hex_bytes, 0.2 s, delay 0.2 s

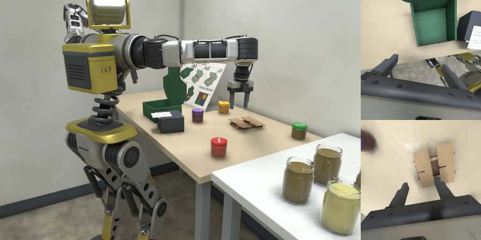R 277 339 1207, -1 100 3, 95 0 31, 64. L -240 244 1394, 20 98 2, 12 -1 -99, 110. Base. Camera 1250, 0 32 95, 100 0 0

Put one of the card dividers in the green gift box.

8008008008008008006B0800800800800800800000800800800
